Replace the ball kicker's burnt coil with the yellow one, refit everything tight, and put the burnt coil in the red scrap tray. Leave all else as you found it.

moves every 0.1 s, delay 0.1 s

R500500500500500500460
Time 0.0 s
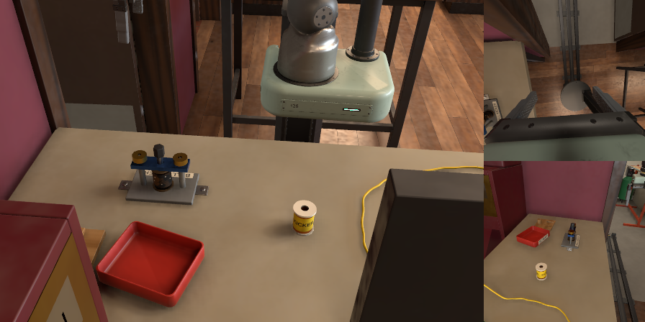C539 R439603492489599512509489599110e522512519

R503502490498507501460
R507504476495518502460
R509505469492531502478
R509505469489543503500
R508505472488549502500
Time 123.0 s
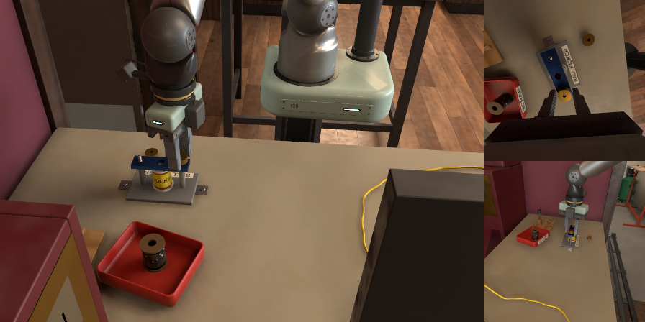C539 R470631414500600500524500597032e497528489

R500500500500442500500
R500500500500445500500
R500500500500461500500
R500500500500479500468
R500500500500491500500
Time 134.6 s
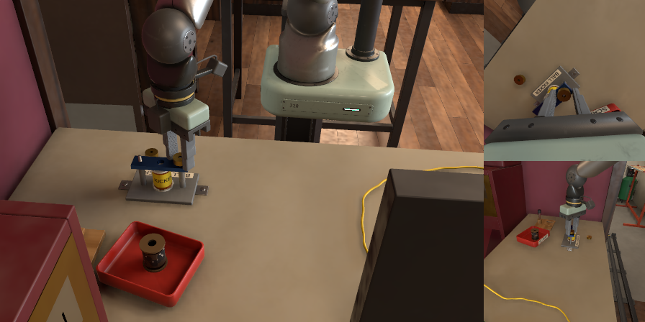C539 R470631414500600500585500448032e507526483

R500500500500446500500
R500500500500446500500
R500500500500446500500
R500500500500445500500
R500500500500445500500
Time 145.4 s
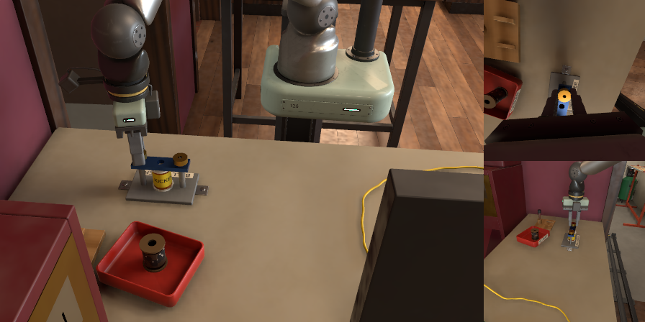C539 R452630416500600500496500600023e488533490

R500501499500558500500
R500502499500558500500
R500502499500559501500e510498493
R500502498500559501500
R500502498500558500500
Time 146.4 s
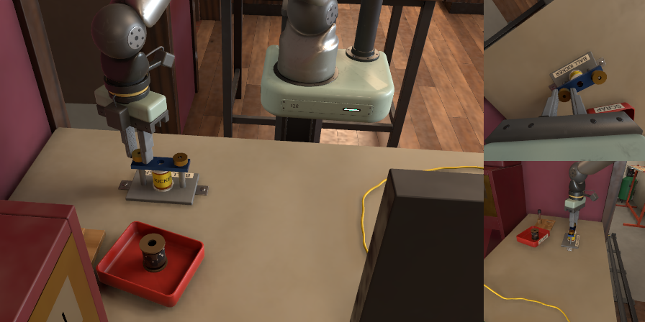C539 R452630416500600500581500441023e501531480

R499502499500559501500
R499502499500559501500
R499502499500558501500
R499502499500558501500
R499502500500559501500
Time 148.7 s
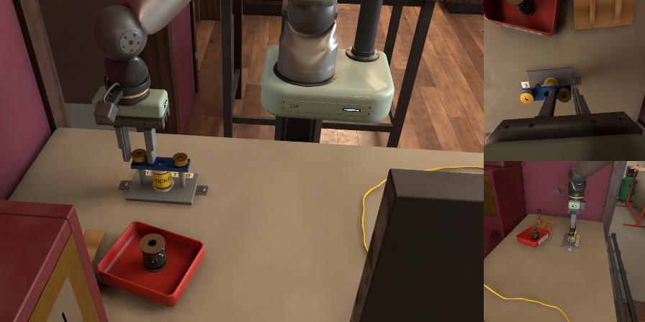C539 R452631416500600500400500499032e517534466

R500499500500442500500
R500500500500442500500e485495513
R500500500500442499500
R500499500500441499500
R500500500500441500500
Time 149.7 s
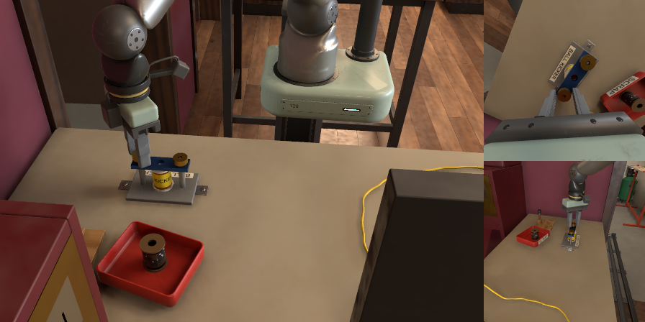C539 R452631416500600500563500422032e504531478

R500500500500442500500
R500500500500442500500
R500500500500442500500
R500500500500442500500
R500500500500442500500
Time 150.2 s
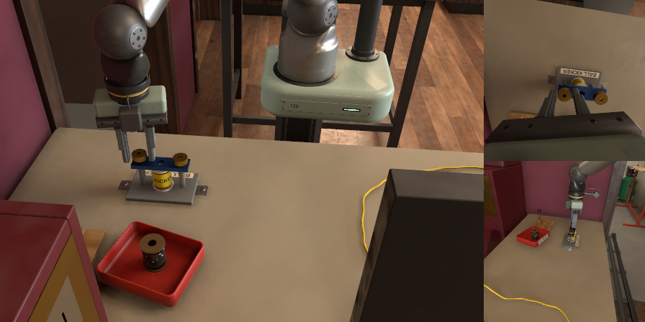C539 R452630416500600500597500523032e498531483

R500500500500441500500
R500500500500441500500
R500500500500442500500
R500500500500442500500e484505510
R500500500500441500500
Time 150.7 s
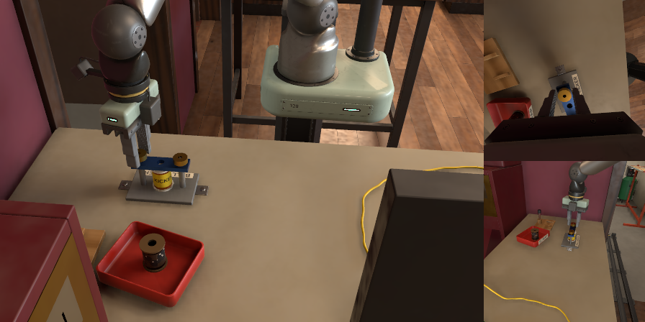C539 R452630416500600500510500600032e489533489

R500500500500445500500
R501500500500461500500
R500500500500479500468
R500500500500491500500
hold
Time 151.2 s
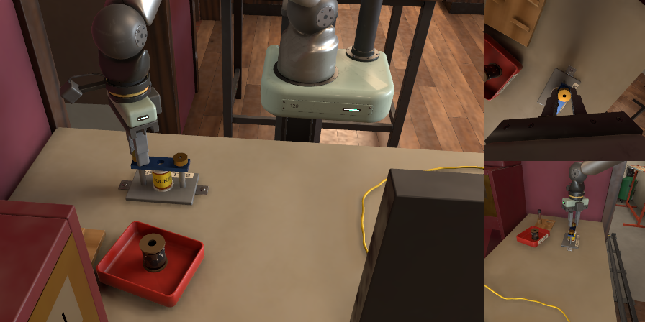C539 R452630416500600500450500587023e485534492

hold
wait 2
R500500500500525500500
R500500500500550500500
R500500500500558500500
R500500500500558500500
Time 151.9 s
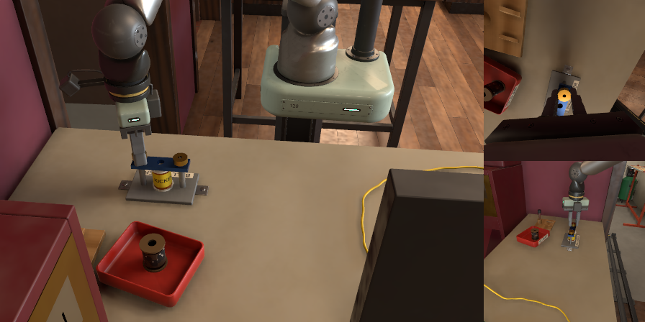C539 R452630416500600500485500599023e487533490

R500500500500558500500
R500500500500558500500
R500500500500559500500
R500500500500559500500
R500501500500558500500
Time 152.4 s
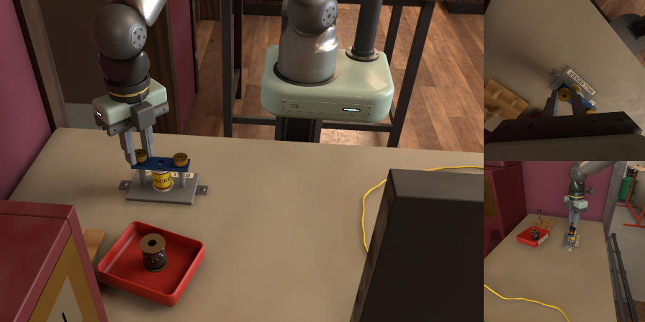C539 R452630416500600500583500557023e495531485

R500501500500558500500
R500500500500559500500
R500500500500559500500
R500500500500558500500
R500501500500558500500
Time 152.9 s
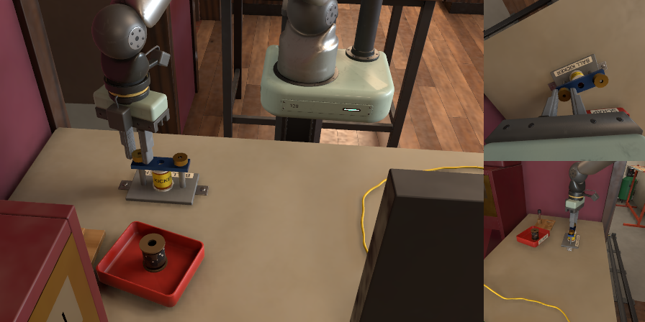C539 R452630416500600500581500441023e503531479

R500501500500559500500e508501492
R500501500500559500500
R500501500500558500500
R500501500500558500500
R500501500500559500500
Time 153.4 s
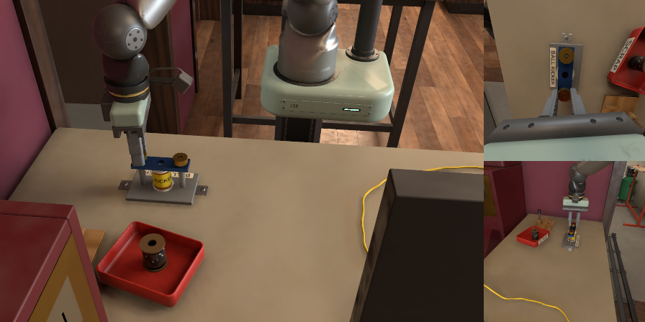C539 R452630416500600500493500400023e507531475

R500501500500559500500
R500501500500558500500
R500501500500558500500
R500501500500559500500
R500501500500556500500
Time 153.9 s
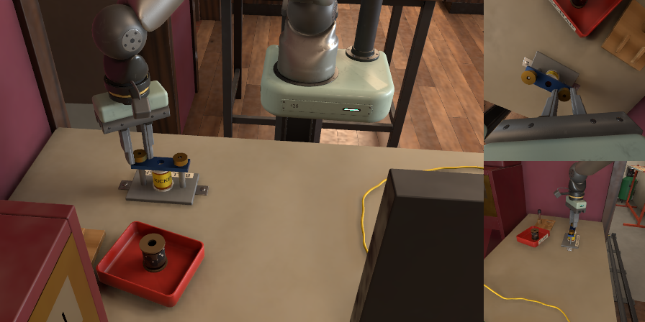C539 R452630416500600500403500474023e516533468

R500501500500539500500
R500501500500521500510
R500501500500509500509
hold
hold
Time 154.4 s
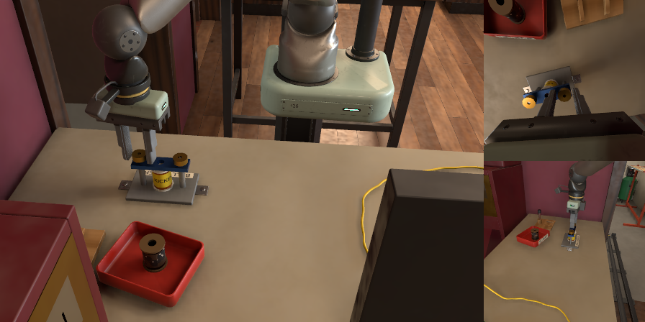C539 R452631416500600500403500525032e518535465

hold
hold
R500499500500475500500
R500499500500450500500
R499500500500442500500
R500500500500442500500
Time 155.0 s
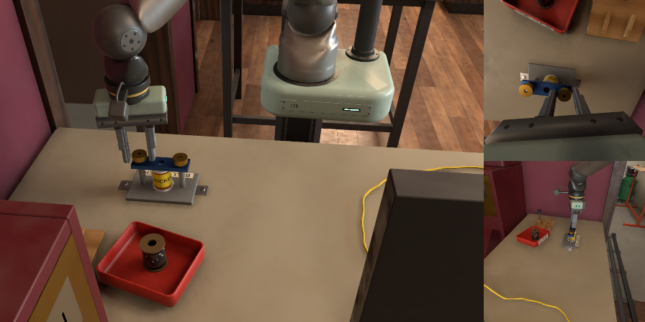C539 R452631416500600500403500477032e516533468

R500500500500442500500
R500500500500441500500
R500500500500441500500
R500500500500442500500
R500500500500442500500
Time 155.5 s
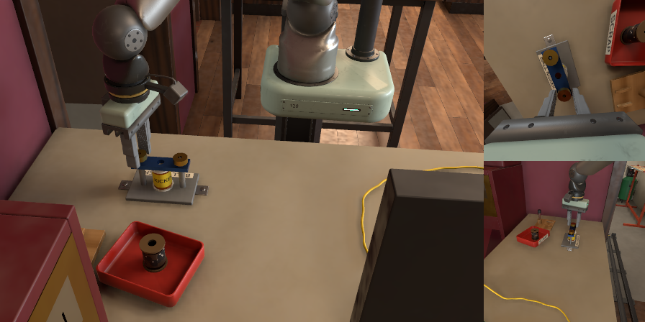C539 R452631416500600500479500402032e509531473

R500500500500442500500
R500500500501442500500
R500500500501441500500e485500511
R500500500500441499500
R500499501500442499500
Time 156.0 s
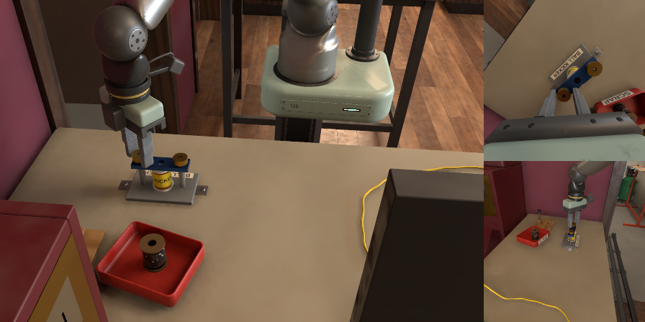C539 R452631416500600500585500448032e501531480

R501500500500442500500
R500500500500442500500
R499500500500442500500
R500500499500441500500
R501500500500441500500
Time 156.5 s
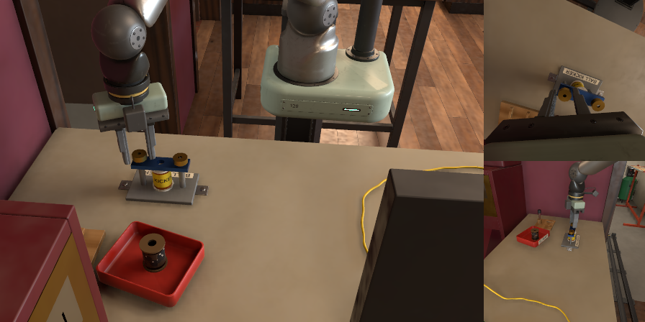C539 R452630416500600500584500554032e494532485

R500501500500442500500
R500501500500442500500
R500500500500442500500
R500500500500441500500
R500500500500445500500
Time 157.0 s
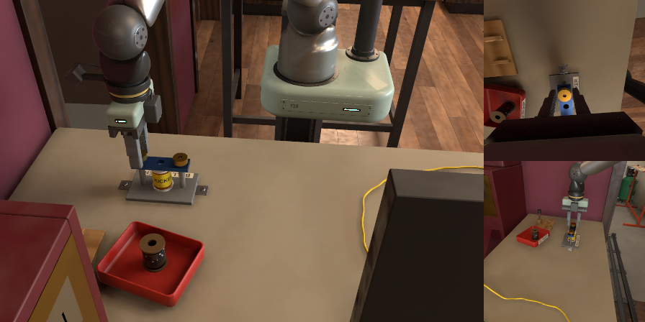C539 R452631416500600500487500599032e488533490

R500500500500461500500
R500500500500478500468
R500500500500491500500
hold
hold
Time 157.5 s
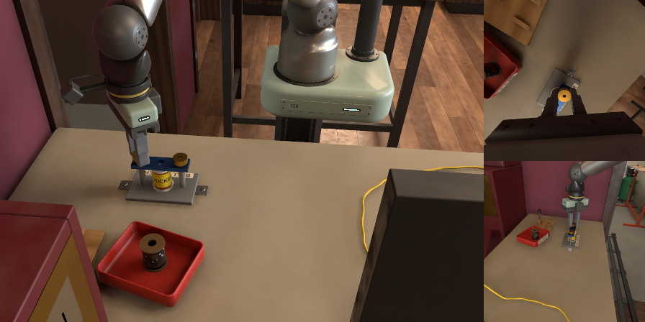C539 R452631416499600500449499586023e485534491

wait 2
R500500500500525499500
R500500500500550500500
R500500500500558500500
R500500500500558500500
R500500500500558500500
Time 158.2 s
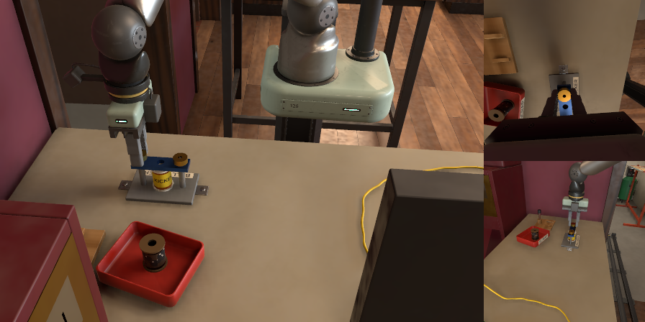C539 R452631416500600500529500596023e491532488

R500500500500558500500
R500500500500559501500
R500500500500559500500e510498493
R500500500500558500500
R500500500500558500500
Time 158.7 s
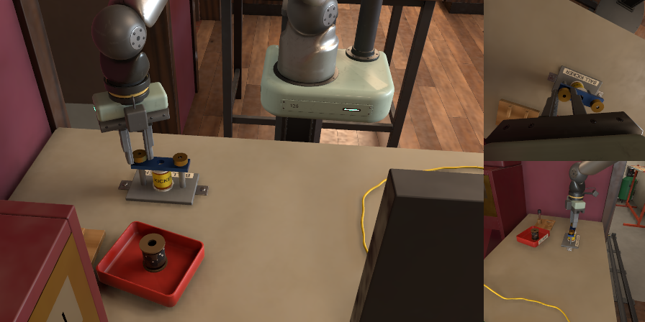C539 R452631416500600500597500526023e496531484

R500500500500558500500
R500500500500559500500
R500500500500559500500
R500500500500558500500
R500500500500558500500
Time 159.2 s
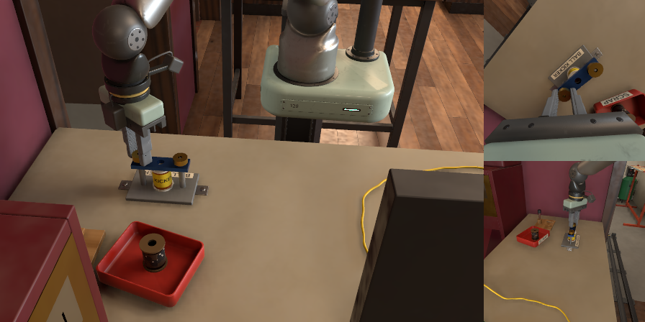C539 R452631416500600500557500418023e504531478

R500500500500558500500
R500500500500558500500
R500500500500559500500
R500500500500559500500
R500500500500558500500
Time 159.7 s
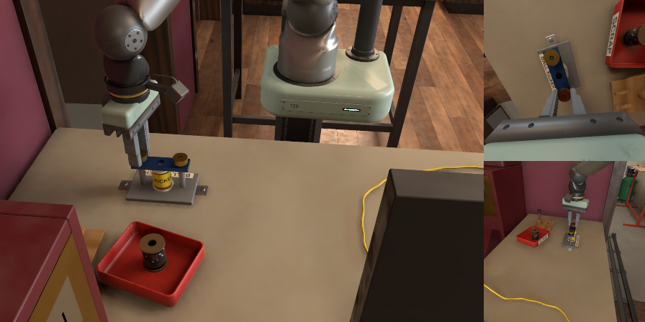C539 R452631416500600500460500408023e509531473

R500500500500558500500
R500500500500559500500
R500500500500559500500e509504491
R500500500500555500500
R500500500500540500500
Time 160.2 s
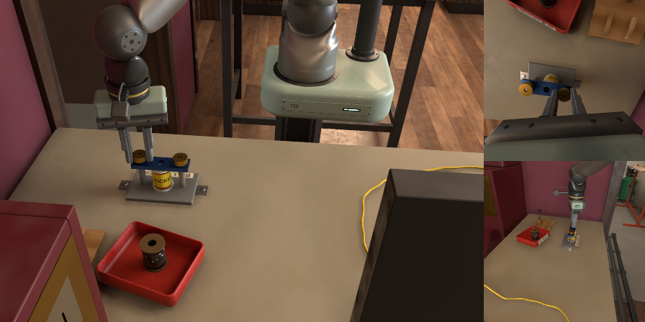C539 R452631416500600500400500496023e515533468

R500500500500521500510
R500500500500509500509
hold
hold
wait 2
R500500500500475500500
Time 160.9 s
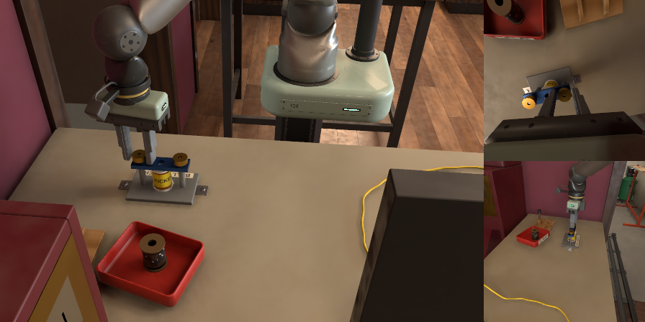C539 R452631416500600500403500525032e518534466

R500500500500450500500
R500500500500442500500
R500500500500442500500
R500500500500442500500
R500500500500441500500
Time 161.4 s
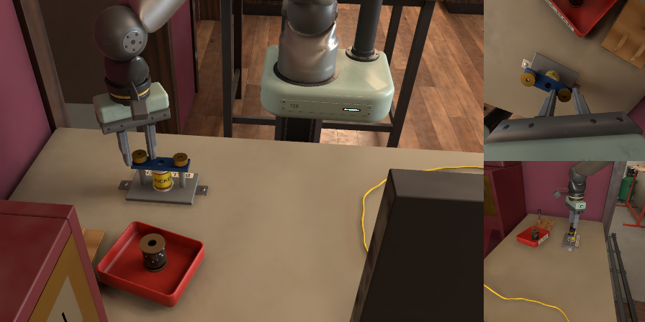C539 R452631416500600500416500446032e513532470

R500500500500441500500
R500500500500441500500
R500500500501442500500
R500500500501442500500
R500500500500442499500
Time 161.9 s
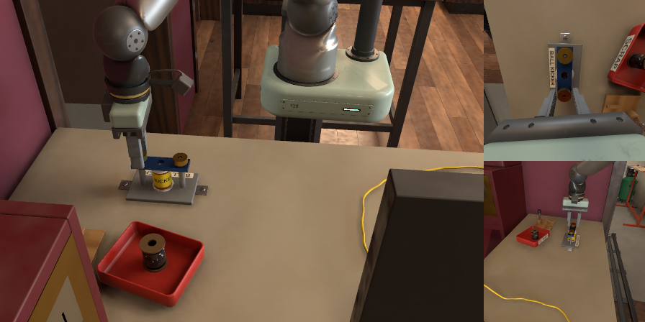C539 R452631416499600500523500403032e505531476

R500499500500442499500
R500499500500441500500
R500500500500441500500
R500500500500442500500
R500500500500442500500
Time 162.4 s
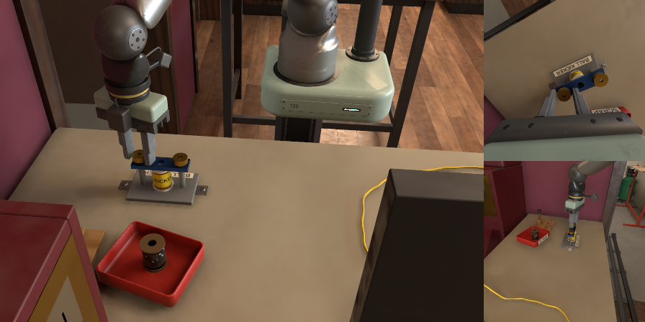C539 R452631416500600500598500479032e499531481

R500500500500441500500
R500501500500442500500e485502511
R500501500500442500500
R500500501500442500500
R500500500500442500500
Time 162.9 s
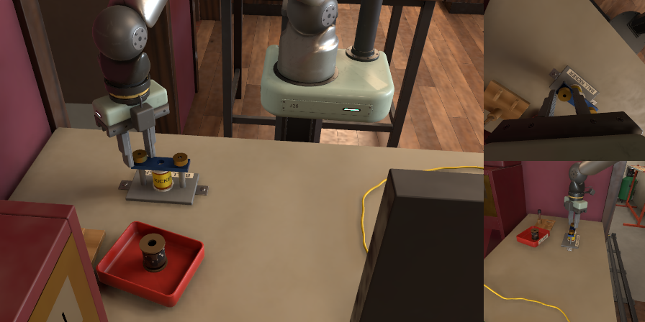C539 R452631416500600500561500579032e492532487

R500500500500441500500
R500500500500441500500
R500500500500445500500
R500500500500461500500
R500500500500479500468
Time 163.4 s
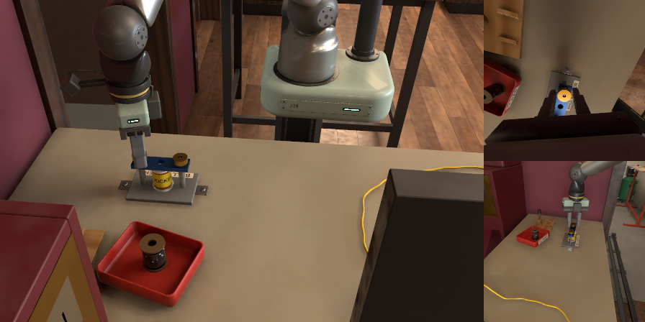C539 R452631416500600500461500592032e485534491

R500500500500491500500
hold
hold
hold
hold
R500500500500525500500
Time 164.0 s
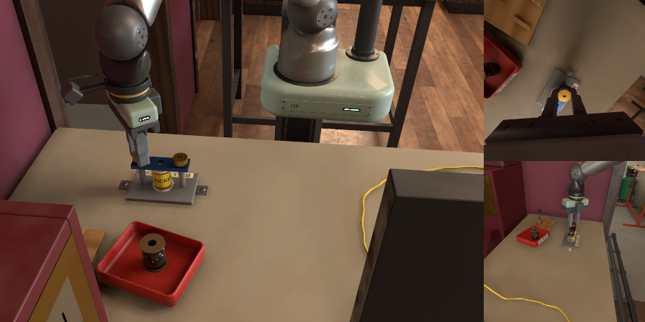C539 R452631416500600500449500586023e485534492

R500500500500550500500
R500500500500558500500
R500500500500558500500
R500500500500559500500
R500500500500559500500
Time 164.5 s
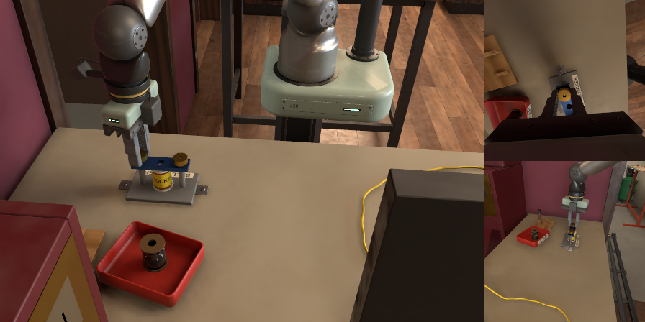C539 R452631416500600500539500592023e490532488

R500500500500558500500
R500501500500558500500
R500501500500559500500
R500501500500559500500
R500501500500558500500
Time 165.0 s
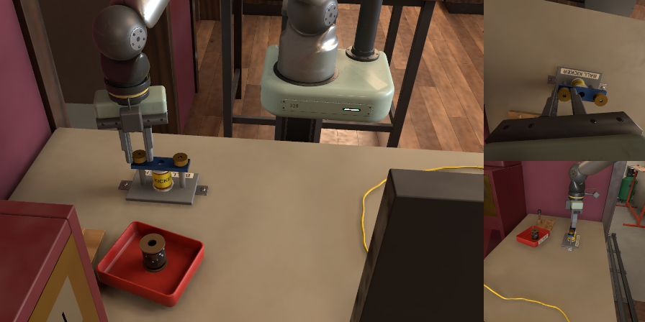C539 R452631416500600500600500504023e498531482

R500500500500558500500e509500493
R500501500500558500500
R500501500500559500500
R500501500500559500500
R500501500500558500500
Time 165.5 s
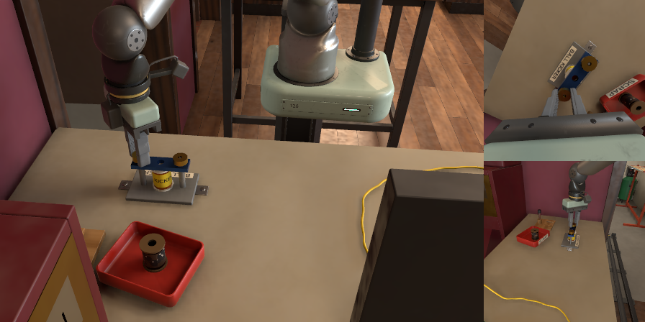C539 R452631416500600500547500412023e504531478

R500501500500558500500
R500501500500559500500
R500501500500559500500
R500501500500558500500
R500501500500558500500
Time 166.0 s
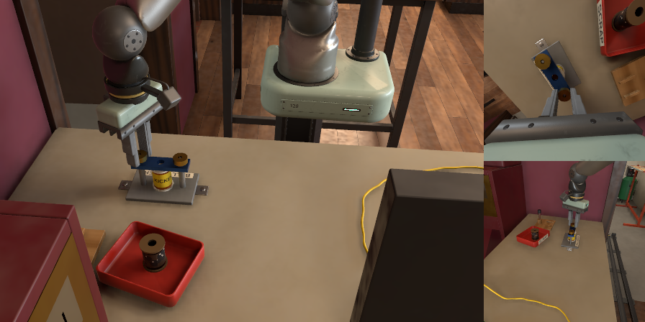C539 R452631416500600500441500420023e510532472

R500501500500558500500
R500501500500559500500
R500501500500556500500
R500501500500539500500
R500501500500521500510
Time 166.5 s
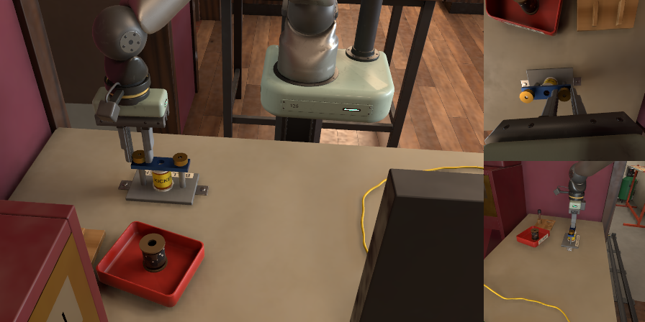C539 R452631416500600500401500513023e517534466

R500501500500509500509
hold
hold
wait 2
R500499500500477500500
R500499500500454500500
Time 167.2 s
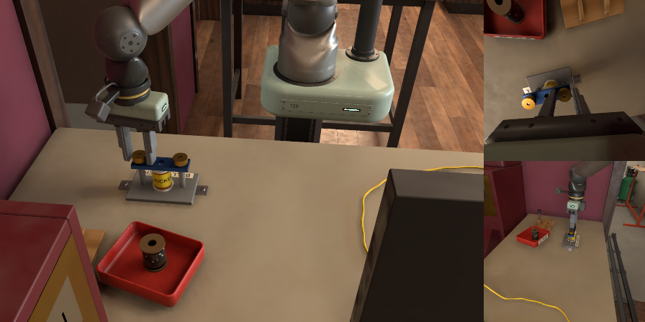C539 R452631416500600500403500525032e518535465

R500500500500446500500
R500500499500445500500
R500500500500445500500
R500500500500446500500
R500500500500446500500e486497511
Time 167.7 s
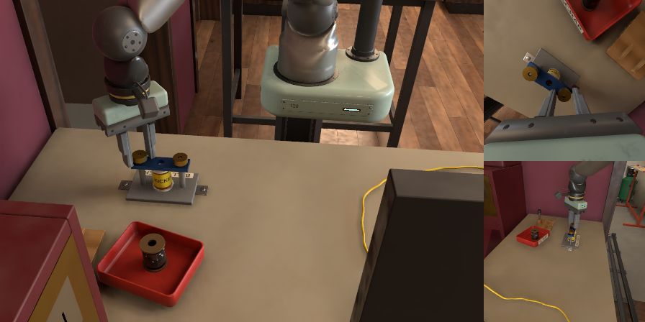C539 R452631416500600500425500434032e512532470

R500500500500445500500
R500500500500445500500
R500500500500446500500
R499500500500446500500
R500500500500446500500
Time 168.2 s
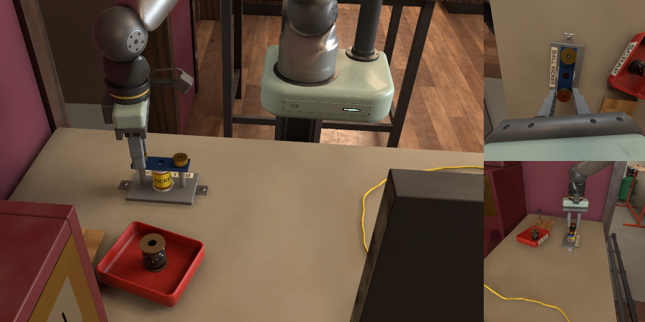C539 R452631416500600500520500402032e506531476

R500500500500446500500
R500500500500445500500
R500500500500445500500
R500500500500446500500
R500500500500446500500
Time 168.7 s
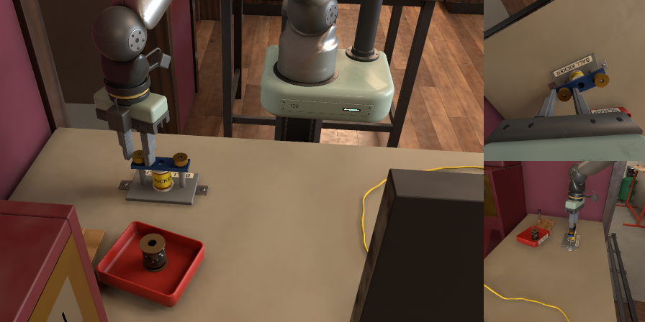C539 R452631416500600500595500468032e500531481

R500500500500446500500
R500500500500446500500
R500500500500446500500
R500500500500445500500
R500500501500448500500
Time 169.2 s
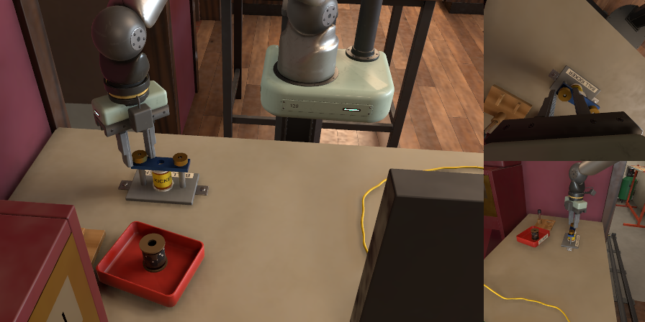C539 R452631416500600500575500566032e494532485

R500500500500463500500e490502507
R500500500500480500468
R500500500500492500500
hold
R500500500500500500500
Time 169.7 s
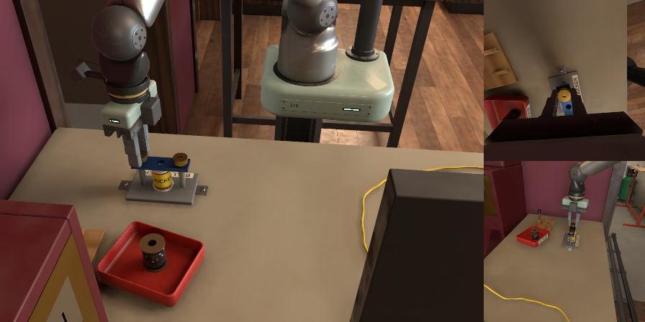C539 R452631416500600500525500597023e490533488

hold
hold
R500501500500523500500
R500501500500545500500
R500501500500552500500
R500501499500553500500
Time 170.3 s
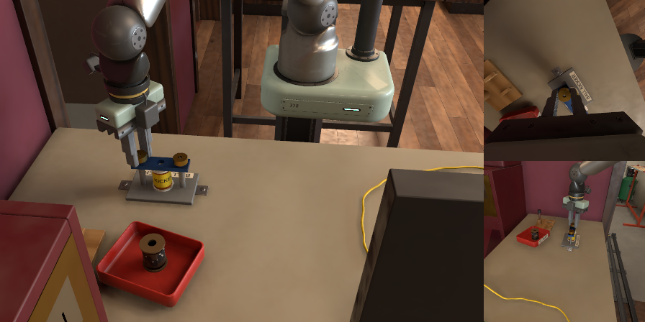C539 R452631416500600500572500570023e493532486

R500501499500553500500
R500501499500554500500
R500501499500553500500
R500501499500553500500
R500501499500553500500
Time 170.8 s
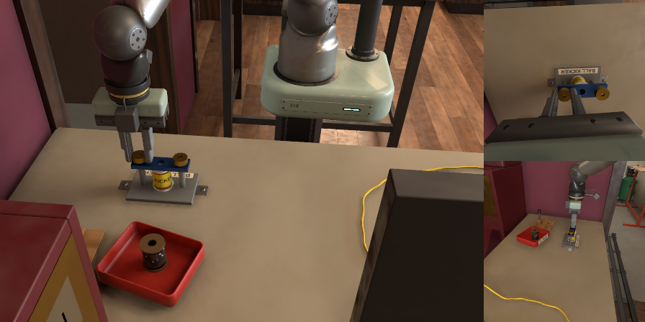C539 R452631416500600500599500485023e498531482

R500501499500553500500
R500501499500553500500
R500501499500554500500
R500501500500553500500e508502493
R500501500500552500500
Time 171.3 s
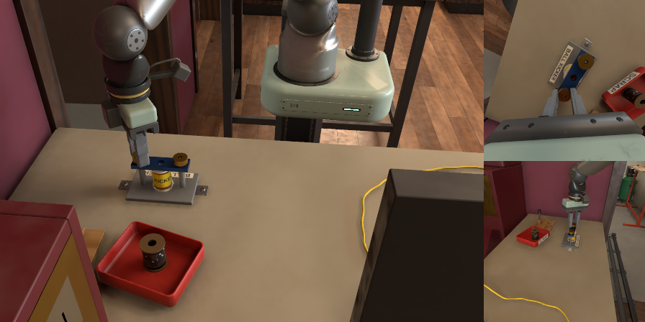C539 R452631416500600500529500404023e506531476

R500501500500547500500
R500501500500541500500
R500501500500534500500
R500501500500528500500
R500501500500521500500
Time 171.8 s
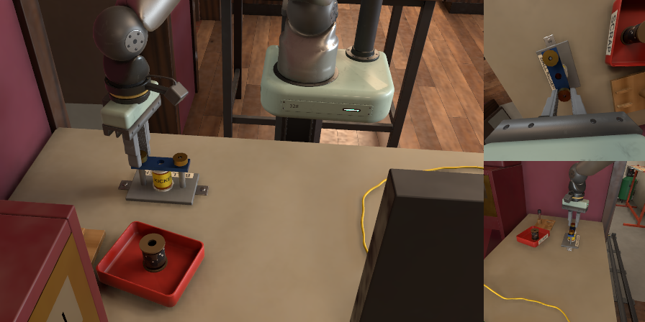C539 R452631416500600500464500407023e509532474

R500501500500516500500
R500501500500510500500
hold
hold
R500501500500502500511
